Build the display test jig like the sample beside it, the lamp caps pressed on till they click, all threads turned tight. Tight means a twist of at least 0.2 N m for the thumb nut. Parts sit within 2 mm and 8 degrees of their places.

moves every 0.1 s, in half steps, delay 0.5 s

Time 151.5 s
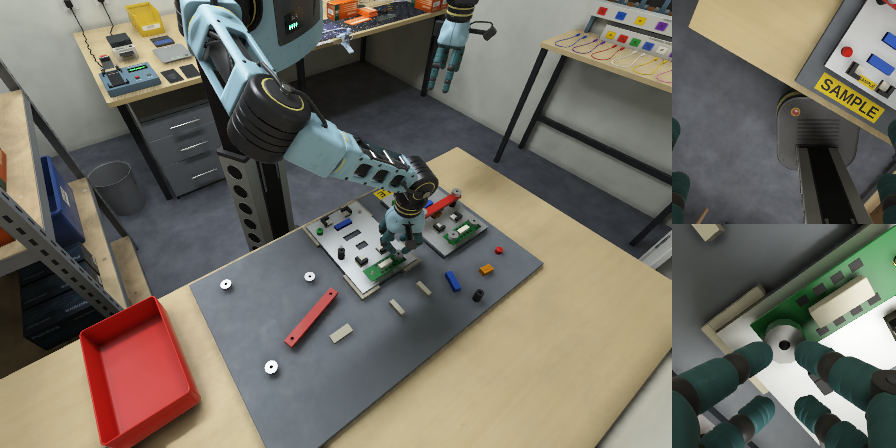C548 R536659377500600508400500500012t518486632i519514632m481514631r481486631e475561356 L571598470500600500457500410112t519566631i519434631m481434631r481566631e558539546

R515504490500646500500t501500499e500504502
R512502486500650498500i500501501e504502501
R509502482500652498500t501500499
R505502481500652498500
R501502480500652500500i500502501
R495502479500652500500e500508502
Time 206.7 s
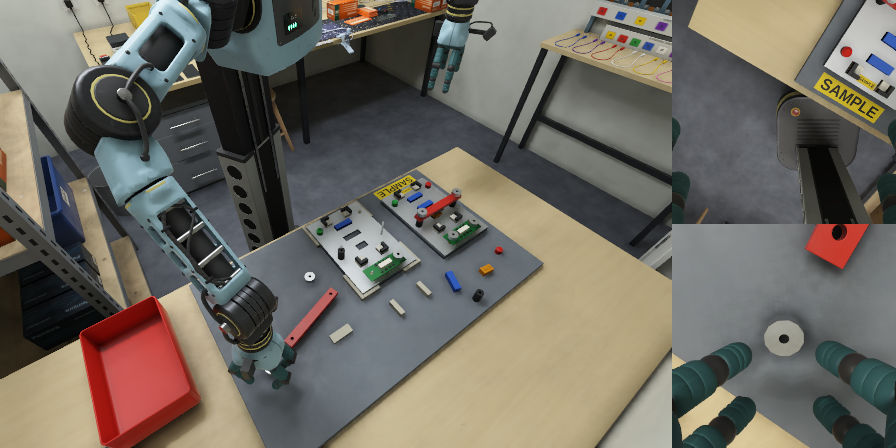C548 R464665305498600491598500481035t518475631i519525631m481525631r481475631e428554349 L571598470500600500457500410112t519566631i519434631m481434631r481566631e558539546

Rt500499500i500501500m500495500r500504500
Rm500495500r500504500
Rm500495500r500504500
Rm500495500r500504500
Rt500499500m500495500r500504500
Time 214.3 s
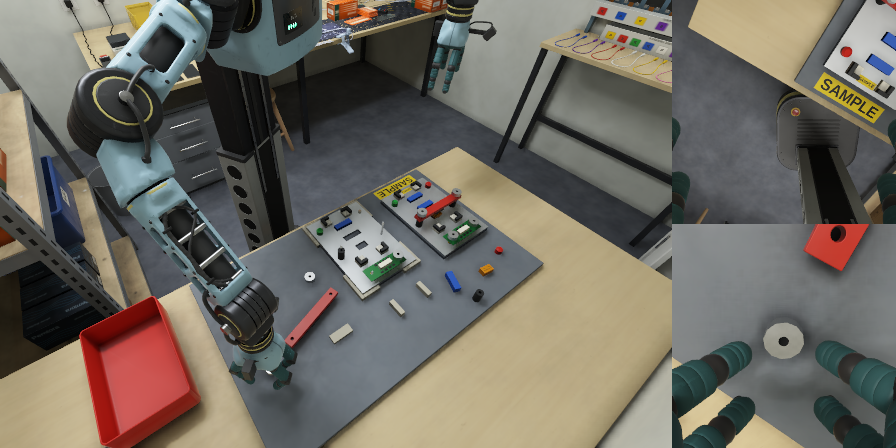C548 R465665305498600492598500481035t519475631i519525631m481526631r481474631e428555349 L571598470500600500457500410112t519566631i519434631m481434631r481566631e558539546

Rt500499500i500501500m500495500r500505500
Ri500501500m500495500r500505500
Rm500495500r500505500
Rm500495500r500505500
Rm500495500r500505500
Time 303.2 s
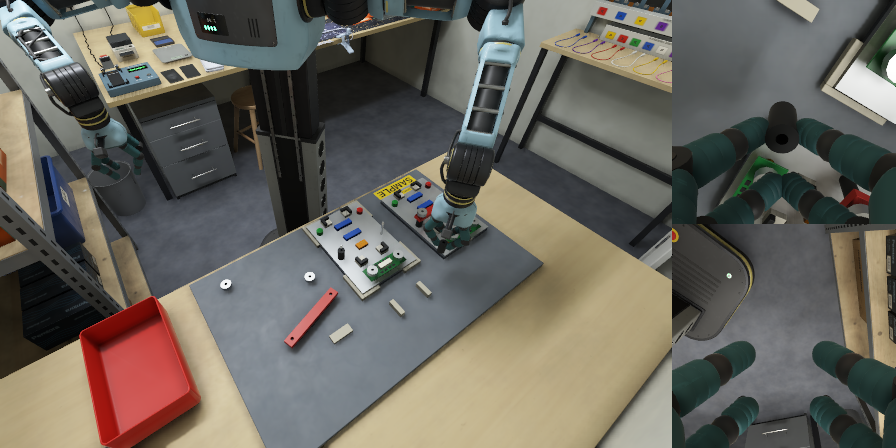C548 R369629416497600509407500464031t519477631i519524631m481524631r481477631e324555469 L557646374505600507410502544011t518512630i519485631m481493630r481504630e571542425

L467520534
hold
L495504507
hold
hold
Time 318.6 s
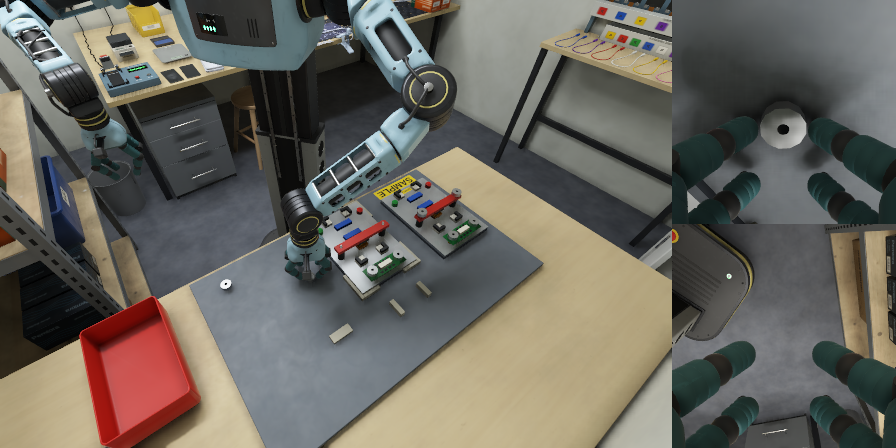C548 R368629416497600509407500464031t519477631i519524631m481524631r481477631e324555469 L481669367499600509400500493026t518521631i519478631m481478631r481522631e540573391

Lm500504500r500496500
Lm500504500r500496500
Lt500501500m500504500r500496500
Li500499500m500504500r500496500
Lm500504500r500502500
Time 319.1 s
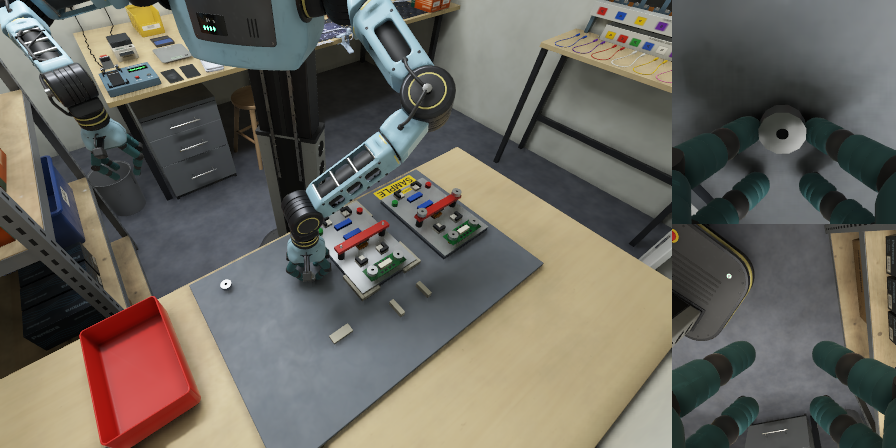C548 R368629416497600509407500464031t519477631i519524631m481524631r481477631e324555469 L482670367499600508400500493023t518519631i519480631m481484631r481517631e540574391

Lm500504500
Lm500504500
Lt500497499i500505499m500504498r500494498
Lt500491497i500515495m500512493r500484494
Lt500496500i500504500m500502500r500496500
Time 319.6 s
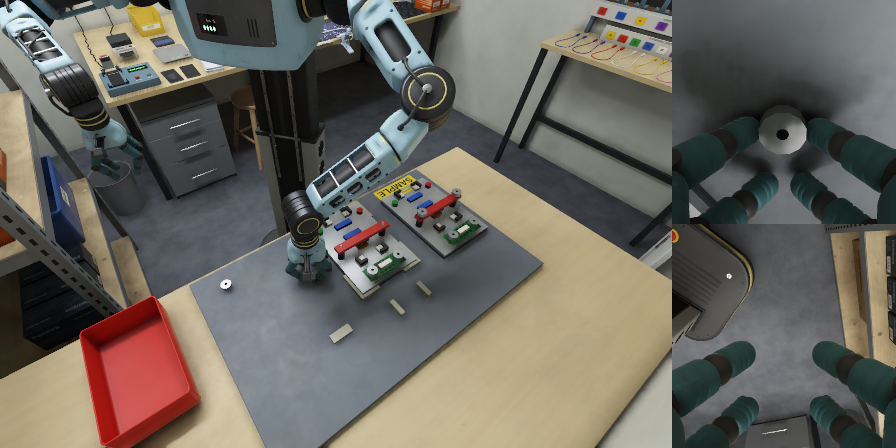C548 R368629416497600509407500464031t519477631i519524631m481524631r481477631e324555469 L482670367499600508400500493024t518519631i519479631m481490631r481511631e540574391

Lt500502501i500498501r500499502
Lm500500502r500499502
Lr500497501
Lr500495500
L500492502t500494498i500509497m500508496r500491496
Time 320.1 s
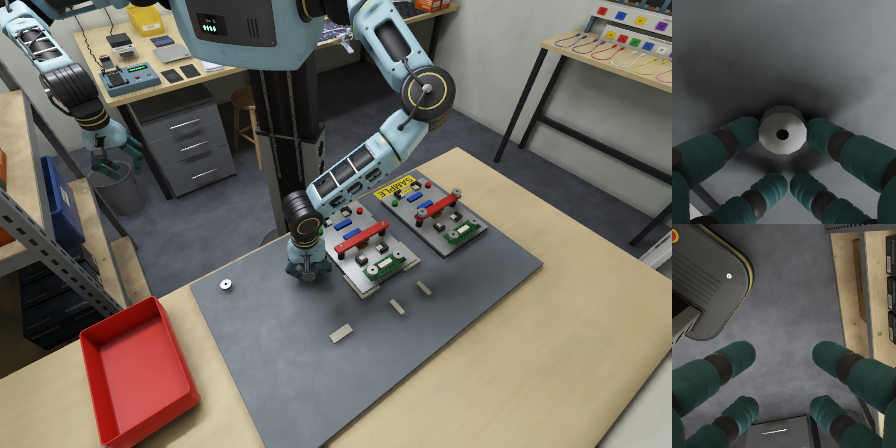C548 R368629416497600509407500464031t519477631i519524631m481524631r481477631e324555469 L482670367499600508400500493021t518518630i519481630m481496629r481509629e540574391

L502476502500498498500t500487496i500518494m500517491r500483491
L514446512500486500500t500483493i500526489m500524485r500477485
L537414531500466500500i500524490
L565400551500444500500r500478487
L590408569500424500500i500524489m500523486
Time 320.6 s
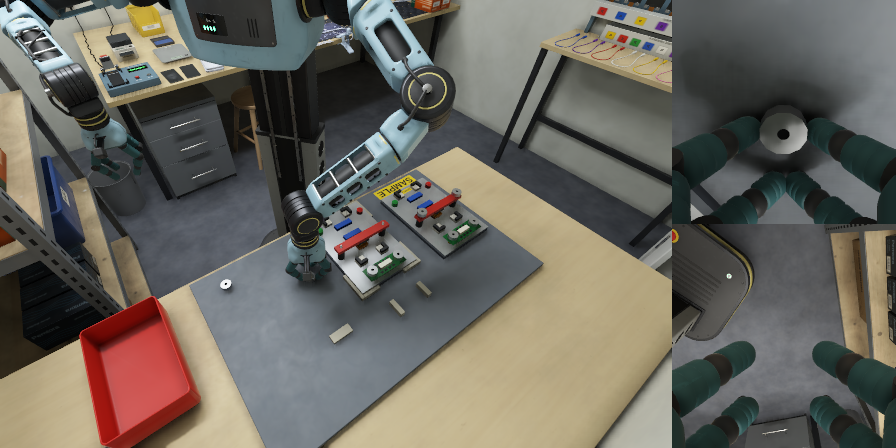C548 R368629416497600509407500464031t519477631i519524631m481524631r481477631e324555469 L482670367499600508400500493024t518520631i519480631m481494632r481508632e540574391

L588440567500426500500
L565480551502444500500
L535506527502468500500
L514512512
L505506503
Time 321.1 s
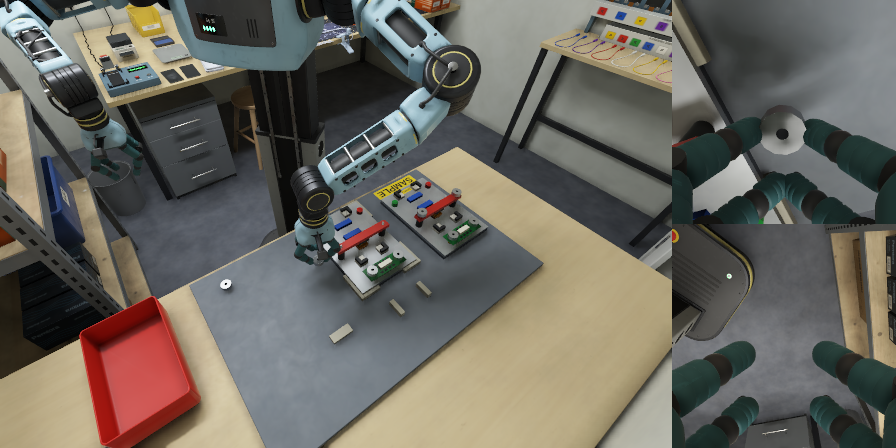C548 R368629416497600509407500464031t519477631i519524631m481524631r481477631e324555469 L488656372497600507404500472018t518516630i519482631m481496631r481506630e549567395

hold
hold
hold
hold
L500502502500500498500
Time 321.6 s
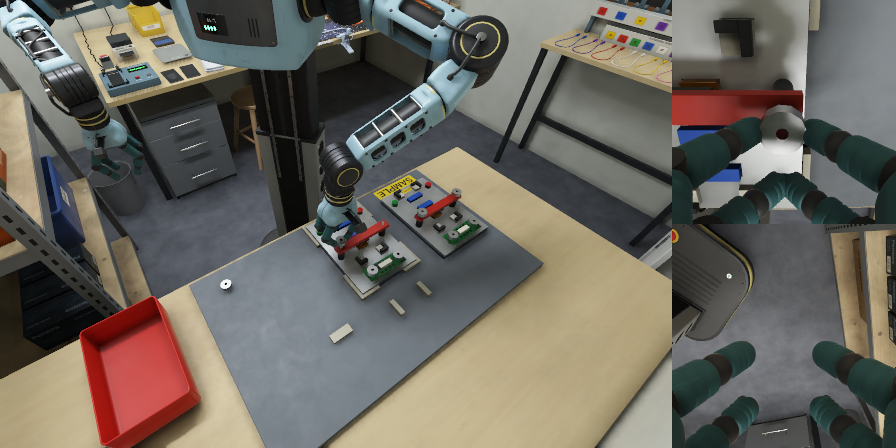C548 R368629416497600509407500464031t519477631i519524631m481524631r481477631e324555469 L498653380495600507417499444018t518516630i519482631m481496631r481506630e560559405

L500504500498500498500
L500506502498500498500
L500508502
L500510502
L500510502
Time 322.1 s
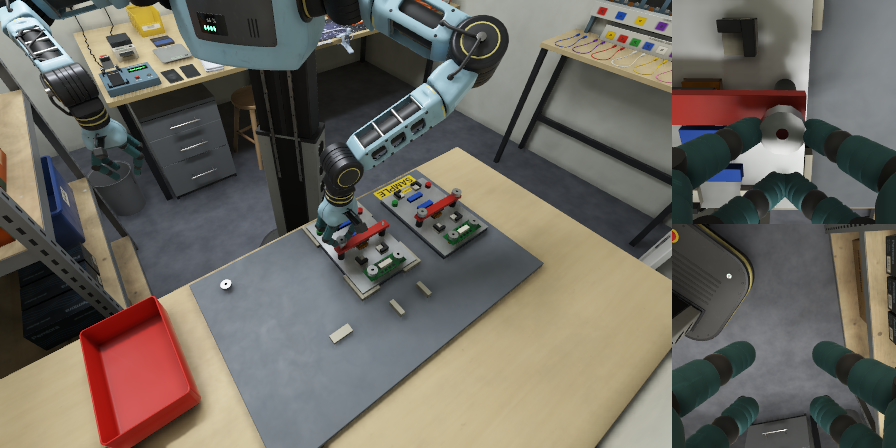C548 R369629416497600508407500464031t519477631i519524631m481524631r481477631e324555469 L498653380495600507417500444018t518516630i519482631m481496631r481506630e560559406

hold
L500504502
hold
hold
L507500505500548500500t501487495i500522490m500522487r500480488
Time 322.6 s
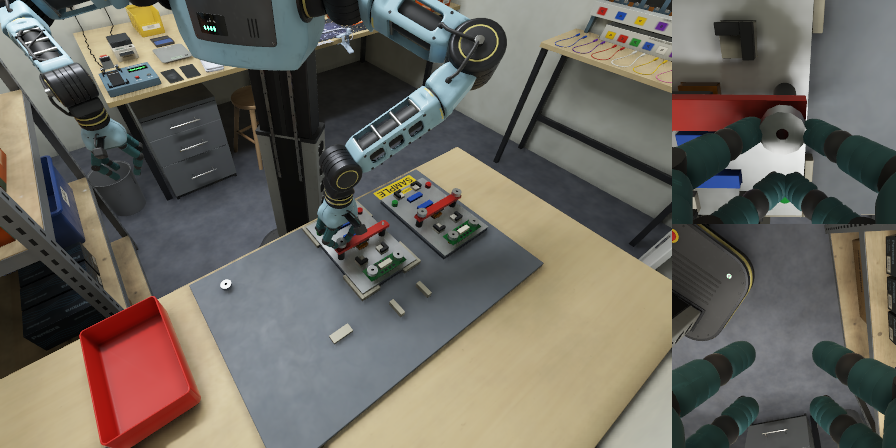C548 R368629416497600509407500464031t519477631i519524631m481524631r481477631e324555469 L498654380496600506417500444018t518516630i519482631m481496631r481506630e560560405

L515500508500596500500t501488496i500520492m500519489r500482490
L521500507500630500500t500490497i500518493m500518491r500484492
L523500504500642500500t500491497i500517493m500516491r500485492e499490494
L522502499500646500500i500516494m500515492r500486493
L521502495502648500500t500491497i500515494
L521500491502648500500i500514495m500514493r500487494
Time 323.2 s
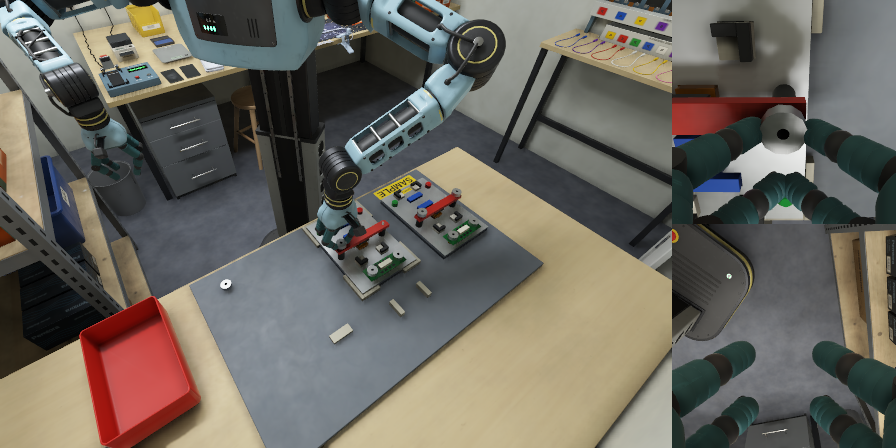C548 R368629416497600509407500464031t519477631i519524631m481524631r481477631e324555469 L499655380497600506414500449018t518517630i519482631m481496631r481506630e560561405

L516500485502648500500t500492498
L514502484500648500500
L509502480500648500500
L503500479500648500500i500514495m500513493
L499500480502650500500r500488493e494492489
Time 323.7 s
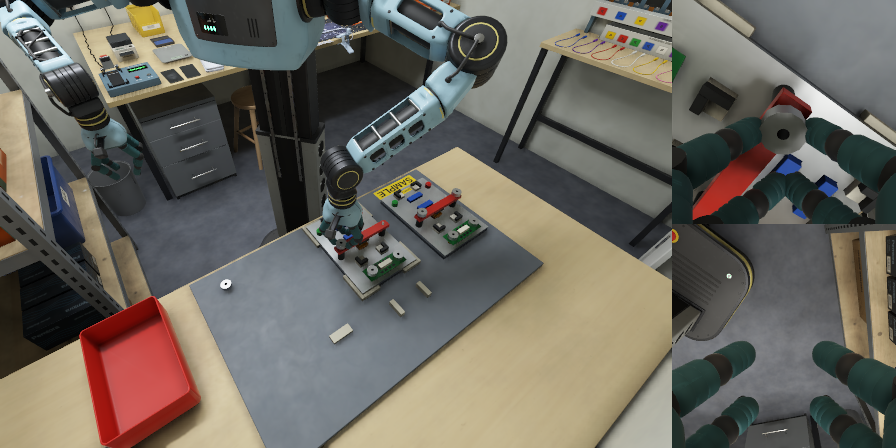C548 R368629416497600509407500464031t519477631i519524631m481524631r481477631e324555469 L503655380503600506410501545019t519517630i519482631m481496631r481506631e560559404

L493502481502650500500
L491500483500642500500t500494498i500511496m500510495r500491495
L490496489500600498500t500498500i500504499m500503499r500497499
L493492497497546496500t500501500i500499500m500499500r500501500
L501494506497476496500t500504500i500497500m500496500r500503500
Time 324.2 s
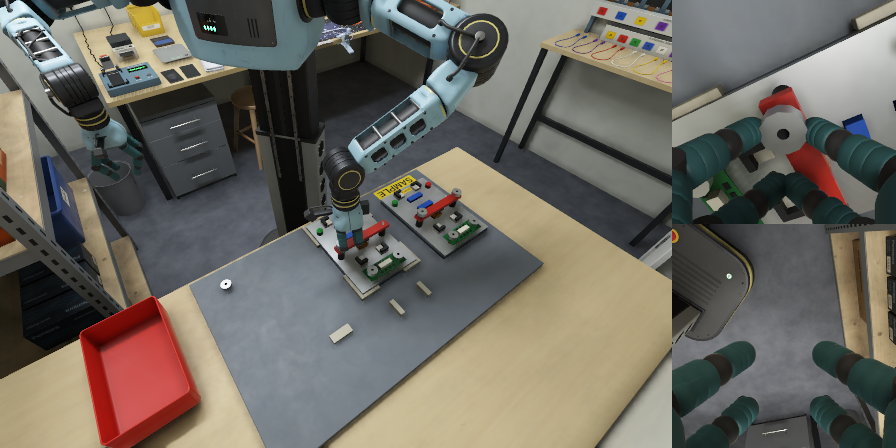C548 R368629416497600509407500464031t519477631i519524631m481524631r481477631e324555469 L506655376507600500496501600019t519517631i519482631m481496631r481507631e560558404

L506496513498418498500t500505500i500495500m500495500r500505500
L509498519498380500500t500508500i500492500m500484500r500513500
L507498519498364500500t500504500i500496500m500485500
L503498522500360500500t499500500i500501500r500510500
L499498522500360500500t500498500
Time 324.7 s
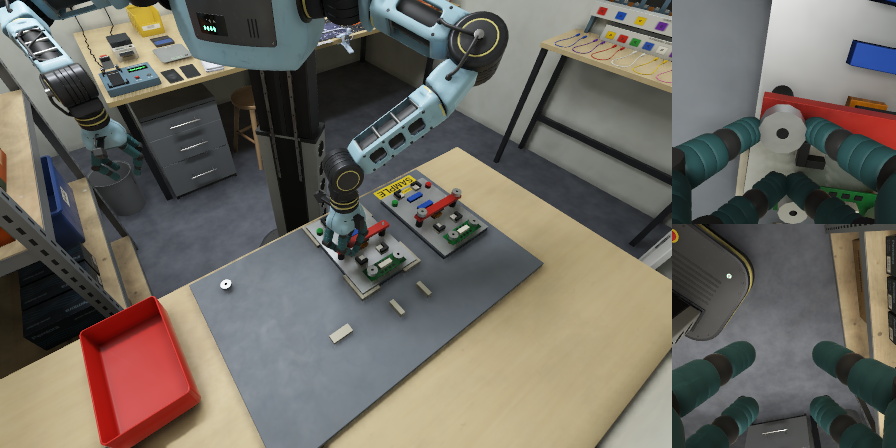C548 R368629416497600509407500464031t519477631i519524631m481524631r481477631e324555469 L505655373506600494572500569021t519518631i519481631m481495631r481508631e559557402

L495500521500360500500t500498500
L493500521500360500500e500500500
L489500518500360500500
L484498515500360498500
L482498513500360498500
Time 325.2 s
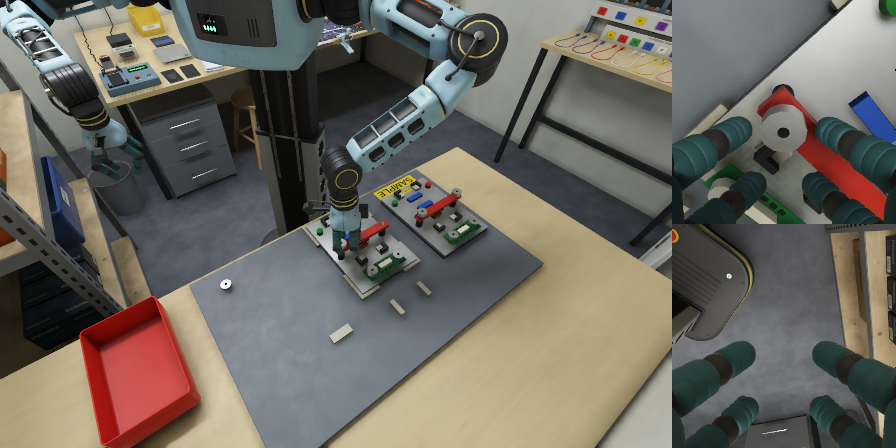C548 R368629416497600509407500464031t519477631i519524631m481524631r481477631e324555469 L506654376509600499504500600034t519525631i519475631m481480631r481520631e559558403

L481500509500360500500
L481500505498360500500
L480500499498358500500
L481498495500358500500
L483498493500360500500
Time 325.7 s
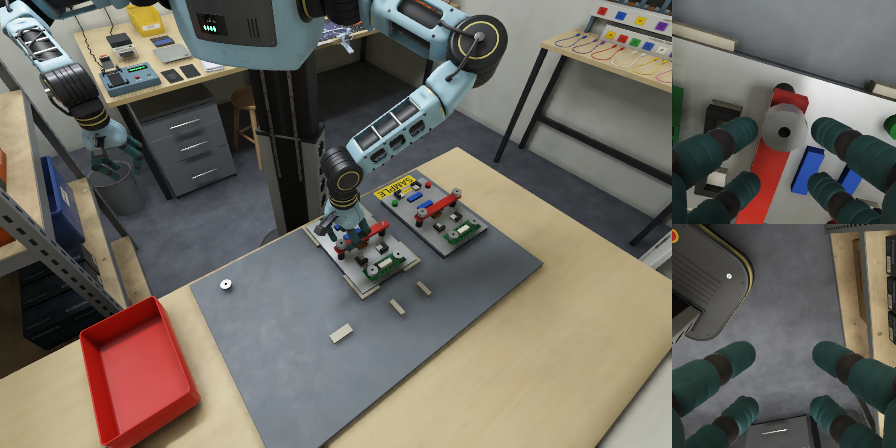C548 R368629416497600509407500464031t519477631i519524631m481524631r481477631e324555469 L504654380505600507417500556029t519523631i519478631m481478631r481522631e559559404

L484498488500360500500
L488500486500360500500e500500500
L491500483498360500500
L495500483498360500500
L499500482500360500500
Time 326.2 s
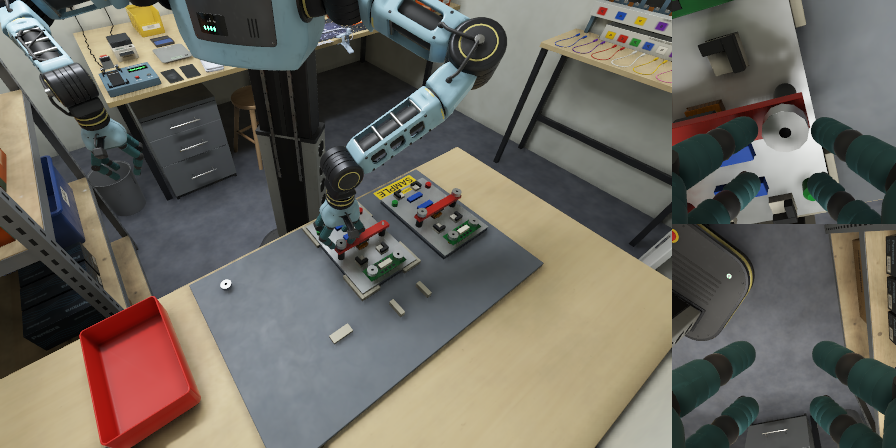C548 R368629416497600509407500464031t519477631i519524631m481524631r481477631e324555469 L499654380496600508409500458029t519523631i519478631m481478631r481522631e560560405

L503500483500358500500
L507498483500358500500
L510498484498366500500t500495500i500505500m500505500r500495500
L509500491500404500500
L504502497500456500500t500495500
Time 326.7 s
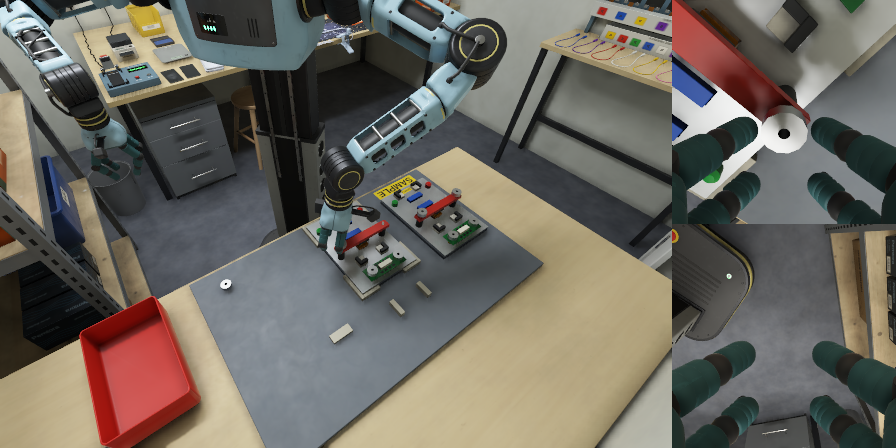C548 R368629416497600509407500464031t519477631i519524631m481524631r481477631e324555469 L497654376491600501488500401029t519523631i519478631m481478631r481522631e560560406

L499502504500526500500t500499500i500501500m500501500r500499500
L492500511500584500500t500497498i500505498m500504498r500496498e497494492
L491500518500620500500t500494498i500510497m500509497r500491497
L493500521500634500500t500492497i500513495m500511496r500488496
L498500523500638500500r500491497
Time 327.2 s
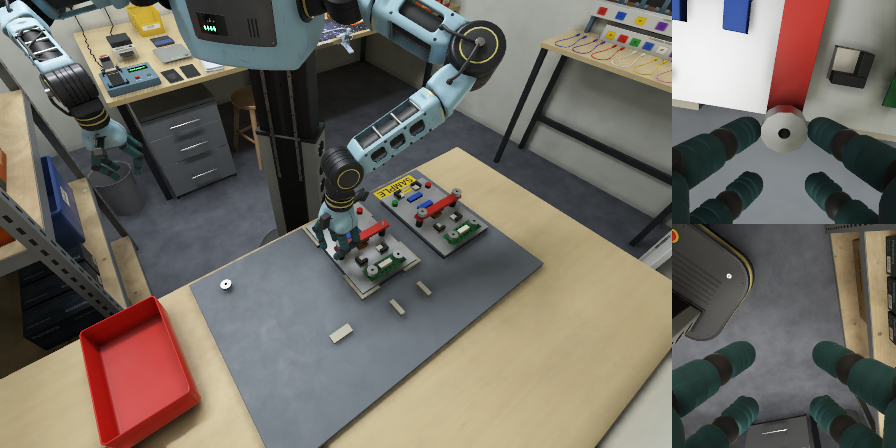C548 R368629416497600509407500464031t519477631i519524631m481524631r481477631e324555469 L498654373494600494574500433023t519520631i519480631m481481631r481520631e560562407

L499498522500640500500t500491498i500513496m500506498r500494498
L503498522500642500500
L507498521502642502500
L511500520502642502500t500491497
L515500518500640500500
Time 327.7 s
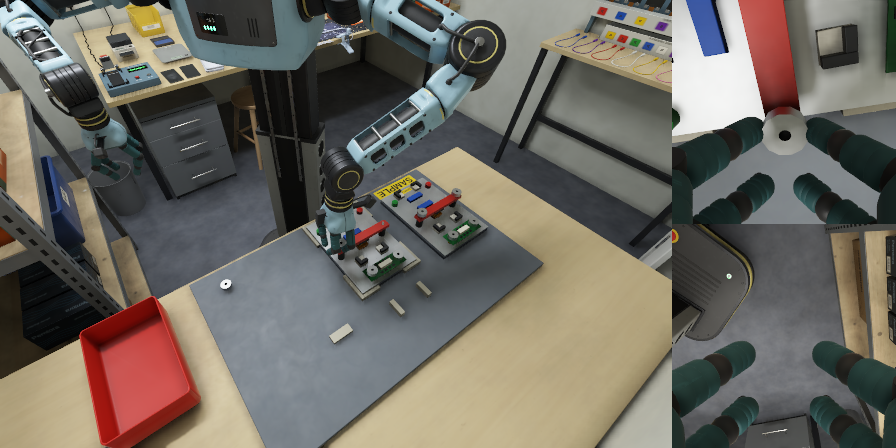C548 R368629416497600509407500464031t519477631i519524631m481524631r481477631e324555469 L497655375492600497531500405020t519518631i519482631m481488629r481512629e560561406

L518500513500640500500e496492490
L520498511500640500500
L521498507502642500500
L523500502502642500500
L522500497502640500500
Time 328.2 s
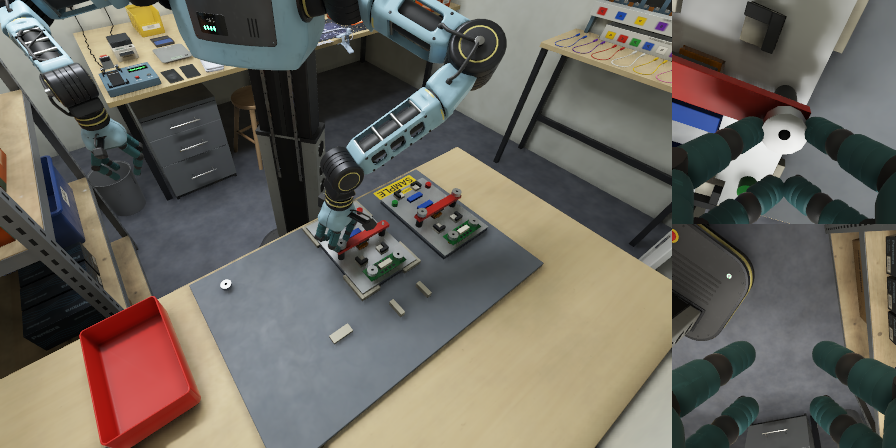C548 R369629416497600509407500464031t519477631i519524631m481524631r481477631e324555469 L498655379493600506435500424019t519518631i519482631m481493627r481507627e560561405

L519500493500640500500
L517500489500640500500
L514500488500640500500
L512498484502640500500
L507498483502642500500e497492492
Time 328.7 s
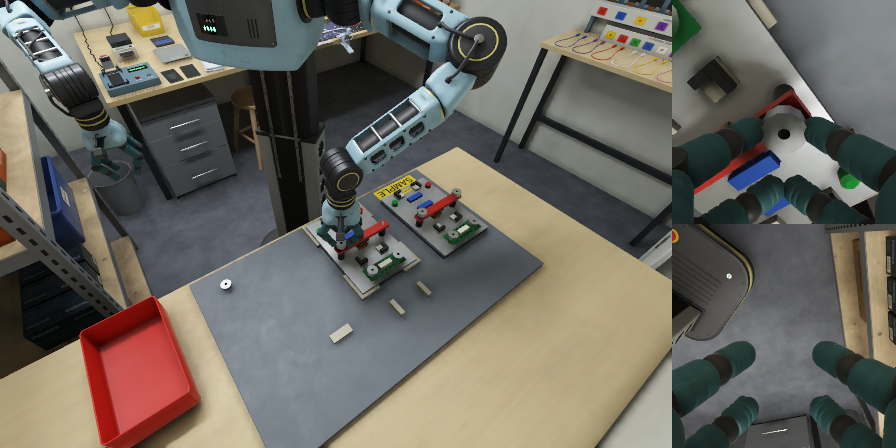C548 R368629416497600509407500464031t519477631i519524631m481524631r481477631e324555469 L502655380502600508401500515019t519518631i519482631m481493627r481507627e559559404

L503500481500642500500e497490492
L499500482500642500500
L495500483500640500500
L492500485500632500500t500494498i500510496
L493498491500596500500t500498500i500504499m500501500r500499500
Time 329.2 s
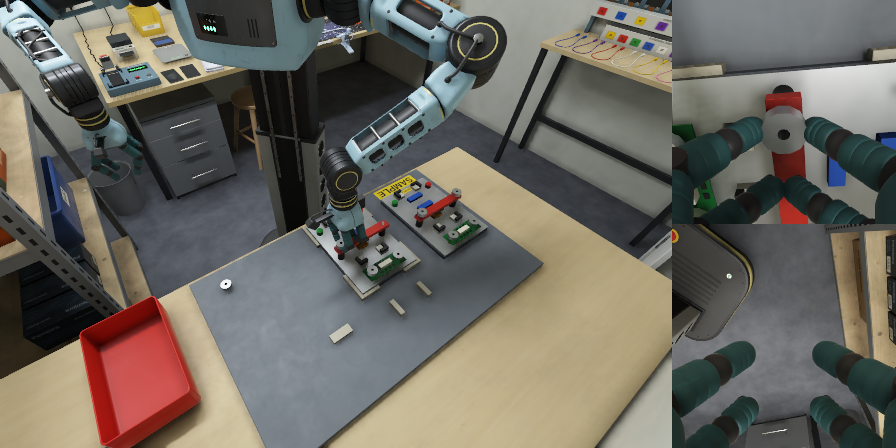C548 R368629416497600509407500464031t519477631i519524631m481524631r481477631e324555469 L505655378508600503461500592019t519517631i519482631m481493627r481507627e559559404

L495496495t500501500i500499500m500499500r500501500
Lt500503500i500497500m500497500r500503500
Lt500504500i500496500m500495500r500505500
hold
Lt500502500i500498500m500494501r500506501
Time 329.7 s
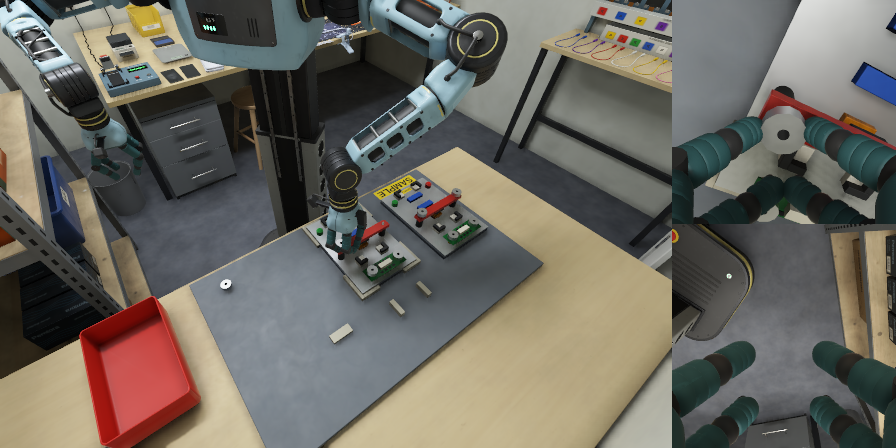C548 R368629416497600509407500464031t519477631i519524631m481524631r481477631e324555469 L505655373507600495558500582019t519517631i519482631m481493627r481507627e559557402

Lm500492502r500508502
Lm500492503r500508503
L503500506500476500500m500493503r500507503
L508500511500432500500m500495502r500505502
L509500517500394500500m500496501
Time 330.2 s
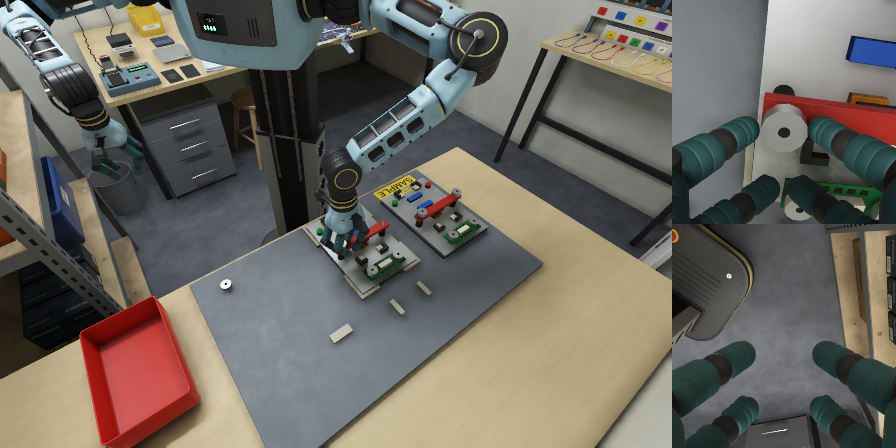C548 R368629416497600509407500464031t519477631i519524631m481524631r481477631e324555469 L504654372506600493575500567027t519521631i519478631m481489627r481511627e559557402

L509498519500370500500
L505498521500364500500r500502500
L501498522500360500500
L497500521498360498500e498504498
L493500521500360498500e498504498
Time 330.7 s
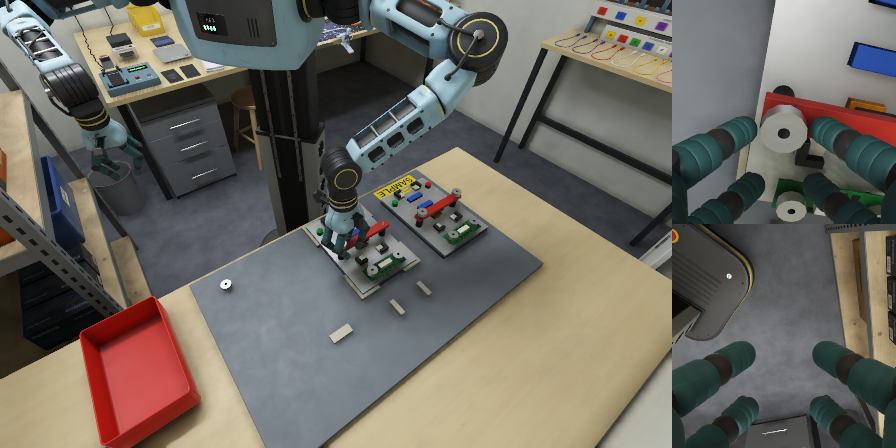C548 R368629416497600509407500464031t519477631i519524631m481524631r481477631e324555469 L505655373507600494565500576029t519522631i519477631m481480631r481520631e559557403

L489500520500360498500e500502500
L487498518500360500500e500502502
L484498515498360500500
L483498511498358500500
L481500505498358500500
